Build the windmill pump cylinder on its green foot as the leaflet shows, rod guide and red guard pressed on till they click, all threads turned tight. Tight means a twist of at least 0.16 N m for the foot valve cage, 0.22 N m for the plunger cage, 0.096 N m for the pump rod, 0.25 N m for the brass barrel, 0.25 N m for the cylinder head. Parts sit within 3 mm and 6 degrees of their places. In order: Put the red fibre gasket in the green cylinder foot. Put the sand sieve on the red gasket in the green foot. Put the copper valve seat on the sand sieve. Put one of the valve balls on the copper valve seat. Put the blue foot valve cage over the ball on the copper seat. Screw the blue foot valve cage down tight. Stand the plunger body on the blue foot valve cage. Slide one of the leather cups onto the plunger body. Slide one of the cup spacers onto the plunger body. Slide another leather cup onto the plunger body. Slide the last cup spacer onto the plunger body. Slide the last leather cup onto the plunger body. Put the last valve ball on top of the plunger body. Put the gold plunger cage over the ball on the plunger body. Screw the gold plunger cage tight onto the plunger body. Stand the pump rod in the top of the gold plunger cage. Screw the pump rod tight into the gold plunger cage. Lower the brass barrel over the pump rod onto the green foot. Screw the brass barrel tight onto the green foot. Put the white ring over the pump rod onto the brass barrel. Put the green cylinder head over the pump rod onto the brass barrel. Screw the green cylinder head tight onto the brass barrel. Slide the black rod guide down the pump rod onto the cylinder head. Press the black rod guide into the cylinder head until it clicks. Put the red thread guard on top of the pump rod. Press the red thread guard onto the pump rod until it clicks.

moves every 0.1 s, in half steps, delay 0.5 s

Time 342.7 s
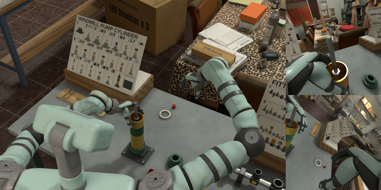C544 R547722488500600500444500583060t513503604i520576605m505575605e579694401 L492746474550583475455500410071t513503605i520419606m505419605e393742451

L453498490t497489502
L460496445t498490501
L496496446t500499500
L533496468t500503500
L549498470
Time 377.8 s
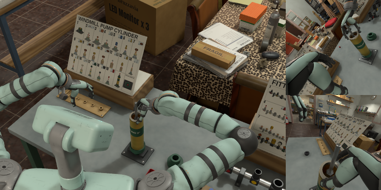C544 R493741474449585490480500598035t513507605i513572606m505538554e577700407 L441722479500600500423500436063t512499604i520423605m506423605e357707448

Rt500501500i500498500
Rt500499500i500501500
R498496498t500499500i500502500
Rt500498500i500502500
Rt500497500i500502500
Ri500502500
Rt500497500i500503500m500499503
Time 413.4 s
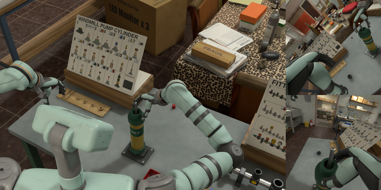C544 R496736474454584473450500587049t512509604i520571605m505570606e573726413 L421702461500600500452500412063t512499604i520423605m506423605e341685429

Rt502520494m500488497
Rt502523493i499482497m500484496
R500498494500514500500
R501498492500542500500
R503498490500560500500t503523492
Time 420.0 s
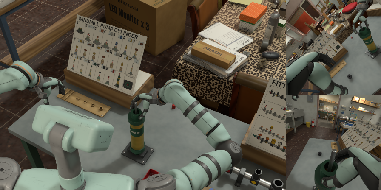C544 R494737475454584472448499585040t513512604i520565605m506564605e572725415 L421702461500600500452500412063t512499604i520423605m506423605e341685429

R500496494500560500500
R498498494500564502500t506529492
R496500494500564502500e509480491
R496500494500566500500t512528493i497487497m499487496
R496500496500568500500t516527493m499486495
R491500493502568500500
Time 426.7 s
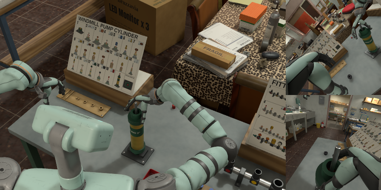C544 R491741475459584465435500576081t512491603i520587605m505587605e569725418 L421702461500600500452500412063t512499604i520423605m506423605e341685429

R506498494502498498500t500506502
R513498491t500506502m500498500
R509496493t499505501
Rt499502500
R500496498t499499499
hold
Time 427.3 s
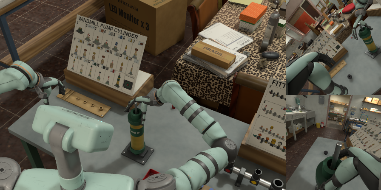C544 R491742475459584465435500576081t513490603i520586605m505587605e569726418 L421702461500600500452500412063t512499604i520423605m506423605e341685429

Rt500501500i500496500m500497500
Rt500508500i500490500m500491500
Rt500506500i500489500m500488500
Rt500504500i500494500m500495500
Rt500503500i500498500m500499500
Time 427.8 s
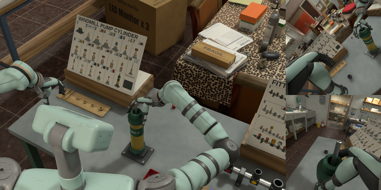C544 R493742474460585465434500575076t513496605i520585605m505585605e570726417 L421702461500600500452500412063t512499604i520423605m506423605e341685429

Rt501513501i499495501m500496500
Rt501521501i499491501m500492500
Rt501523500i499489501m500490500
R500496498500502500500i499487500m500489499
R500498498500516500500m500488499e505506492
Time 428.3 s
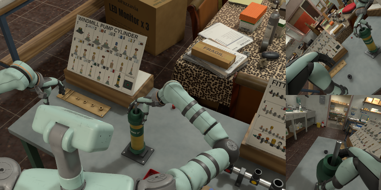C544 R493742474460585465434500575066t513499604i520577605m505578605e570726417 L421702461500600500452500412063t512499604i520423605m506423605e341685429

R500498496500530500500
R502498496500536500500t503522499
R504498496500538502500t507522499
R504498496502538502500
R506498498502540500500t509521500
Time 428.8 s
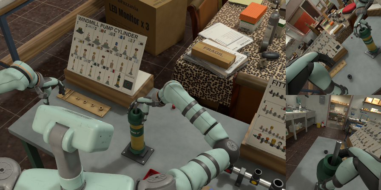C544 R493742474460585465435500576063t512502605i520577605m505578605e570726417 L421702461500600500452500412063t512499604i520423605m506423605e341685429

R506498498500540500500
R504498496500536500500
R504496496502524500500t510522500m498488499
R504496498t511522499i496489500
R508496499500506500500
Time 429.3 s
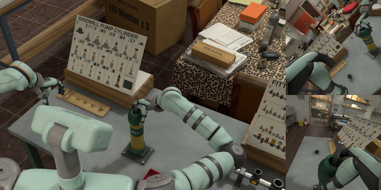C544 R492742473451585479461500592062t509502604i522576605m506578606e575724411 L420702461500600500452500412063t512499604i520423605m506423605e341685429

hold
hold
R504498498500500500500
Rt504520499m498488498
hold
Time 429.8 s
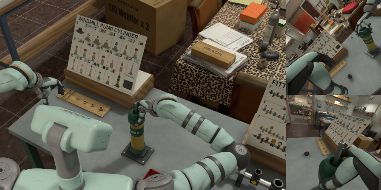C544 R492742473447585491483499598061t513503605i522575606m506578606e576721409 L420702461500600500452500412063t512499604i520423605m506423605e341685429

hold
R502498498500500500500
hold
hold
hold
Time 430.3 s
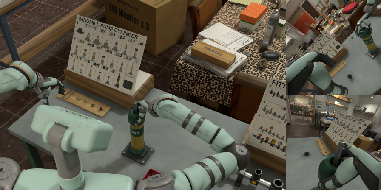C544 R492742473447584491482499598061t515503605i521575606m506578606e576722409 L421702461500600500452500412063t512499604i520423605m506423605e341685429

R500498498500500500500
hold
hold
Rt502520499i498490500
hold
Rt501511500i499494500m500494500
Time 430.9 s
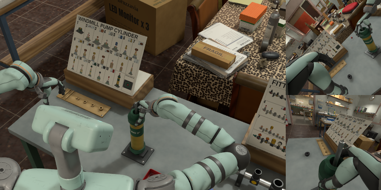C544 R492742473447584491481499598061t514503605i521575606m506578605e576722409 L421702461500600500452500412063t512499604i520423605m506423605e341685429

Rt501501500i500499500m500499500
Rt501499500i500501500m500501500
Rt501499500i500502500m500502500
Rt500499500i500502500m500502500
Rt500498500i500502500m500503500
Rt499493500i500509500m500507500
Rt499492499i499506500
Ri500506499
Rt499498500
Ri500502500
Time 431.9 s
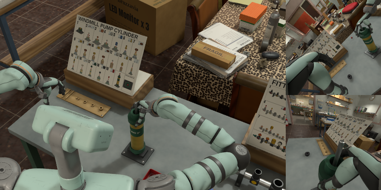C544 R492742473447584491481499598067t515500605i520578605m505580605e576722409 L421702461500600500452500412063t512499604i520423605m506423605e341685429

hold
hold
hold
R514492499500504500500
R528486502498506500500
R536482503
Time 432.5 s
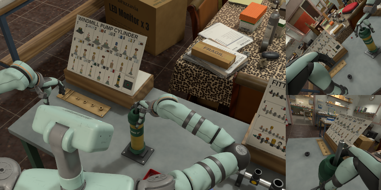C544 R492742473447584491481499598081t513492604i520587605m506587605e576722409 L421702461500600500452500412063t512499604i520423605m506423605e341685429

R540478505500502500500
R548474506
R550472506
R532482503
R510492499
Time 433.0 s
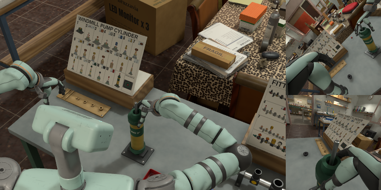C544 R495741474447584491484500599081t513492604i520587605m506587605e577721407 L421702461500600500452500412063t512499604i520423605m506423605e341685429

hold
hold
L500500498
R500496498e500504506 L500504498e498500498
Re499508508 L500512498e496504494
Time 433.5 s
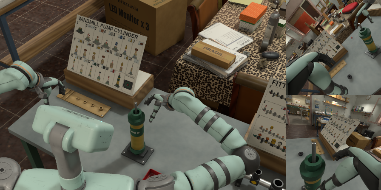C544 R506736476447584492484500599081t513492604i520587605m506587605e581716401 L421702461500600500452500412063t512499604i520423605m506423605e341685429

Re501512508 L498518500e496514498
R498494498e501512510 L498524500e498520502
Re501516510 L500530498e498526504
Re501518512 L500532498e500532504
Re501520514 L498534498e500536506
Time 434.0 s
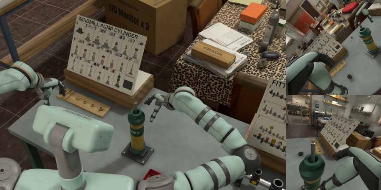C544 R506736476447584492484500599081t513492604i520587605m506587605e581716401 L421703461500600500452500412063t512499604i520423605m506423605e341685429

Re501522514 L498536498e499538508
Re501520514 L500534498e499536508
Re501522516 L500534496e499538510
Re501524516 L498532496e499538510
Re499520514 L498526496e499532508
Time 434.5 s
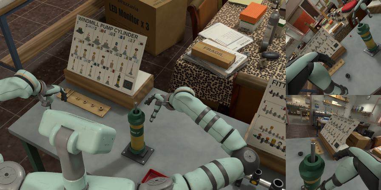C544 R506736476447584492484500599081t513492604i520587605m506587605e582720403 L421713461500600500452500412063t512499604i520423605m506423605e340690429

Re499518514 L498522496e501528508
R498498498e499516512 L498516496e501522508
R500500498e499512510 L500510494e502516506
Re500510506 L500504494
L498500496
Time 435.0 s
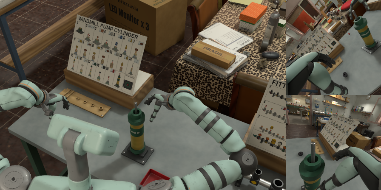C544 R506736476447584492484500599081t513492604i520587605m506587605e582726406 L421723461500600500453500412063t512499604i520423605m506423605e339701431

hold
hold
hold
hold
R518480495500504498500 L501518518t500494500i500505500m500505500
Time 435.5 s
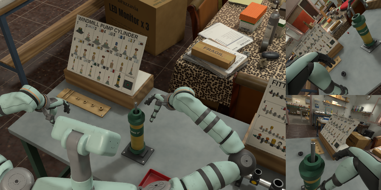C544 R507736476447584492484500599081t513492604i520587605m506587605e582729408 L421726461500600500452500412063t512499604i520423605m506423605e339706432

R539456491500508498500 L501542538500504500500
R557438486500512500500 L500562556502506500500i500505500m500505500
R572424484500514500500 L499576568502508498500t500497500i500502500m500502500
R578418482500514500500 L498584574500508498500t501489500i499505500m499505500
R580418482500516500500 L498586576502508500500t500497500i500502500m500502500
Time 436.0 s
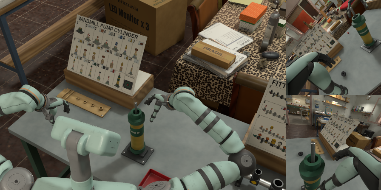C544 R507735476447584492485500599081t513492604i520587605m506587605e582729408 L421727461500600500452500412063t512498604i520423605m506423605e339706431

R582422482498516500500 L500588576502508500500t500501500i500501500
R580426482498514500500 L500588574502508500500i500499500m500499500
R569442485500512500500 L500590574502508500500
R553462488500510498500 L498590570502508500500
R531482492500506498500 L499586562502508498500
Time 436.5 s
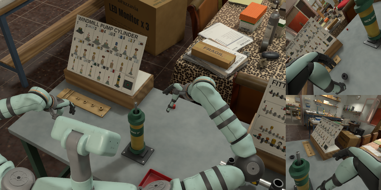C544 R526716472446584499497499600081t513492604i520587605m506587605e584720397 L421747479500600499447500415046t513488605i520430605m505430605e339717437

R512496495 L500576552502506498500
L499558532502504500500
R500502496500502500500 L499538514
L498518504
L498504498
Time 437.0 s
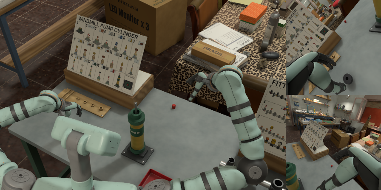C544 R544701469447584505509500600081t513492604i520587605m506587605e584715392 L422772500500600499440499420049t512491604i520430605m505430605e342733445

L500498498502500500500
hold
L498502498
L498522498
L500540498
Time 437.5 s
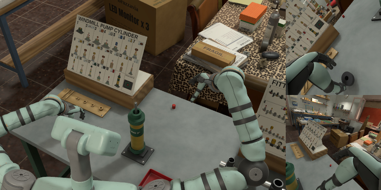C544 R545702469447584506510500599081t513492604i520587605m506587605e584714390 L421784506500600500438500421049t512492604i520430605m505430605e345742448

L498542498
L498538496
L500528496
L500516498
L498508498
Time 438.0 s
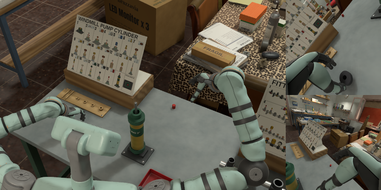C544 R545702469447584505510500599081t513492604i520587605m506587605e584714390 L422788507500600500438500422049t512492604i520430605m505430605e345744448

hold
hold
hold
Lt500494500i500506500m500506500
Lt500488500i500511500m500511500
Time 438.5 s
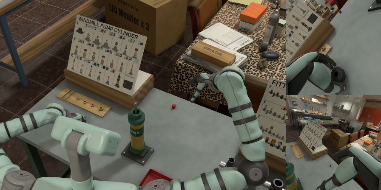C544 R545702469447584505510500599081t513492604i520587605m506587605e584714390 L422797506500600500438500422049t512492604i520430605m505430605e345749447

Lt500491500i500509500m500509500
Li500502500m500502500
Lt501492499i500502500m500502499
Lt501489498i500504499m500503499
L500490498
L500480498t500489498i499507499m500507499
L502468496t500490498m500507498
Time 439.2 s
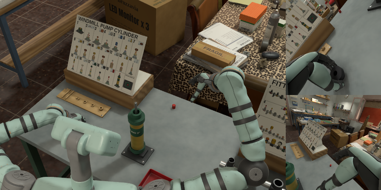C544 R545702469447584505510500599081t513492604i520587605m506587605e584714390 L422797506500600500438500422034t512484605i520438606m505438605e345749447

L506454494i499507499
L521434490
L540414481
L554402472
L563398469
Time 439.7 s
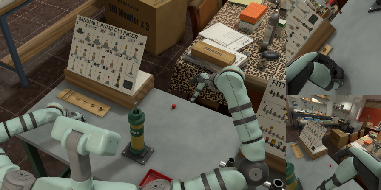C544 R545702469447584505510500599081t513492604i520587605m506587605e584714390 L422794506500600500438500421032t513482604i520438605m505438605e345748447

L567400467
L569402465
L571404466
L573404466
L573406464
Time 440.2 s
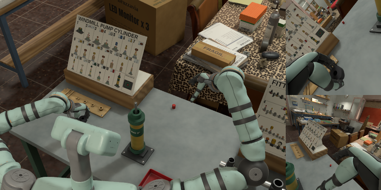C544 R545702469447584505510500599081t513492604i520587605m506587605e584714390 L432773502500600500438500421032t512483604i520438605m505439605e349739451

L573408462
L575410462
L577410464
L577410462
L577414460
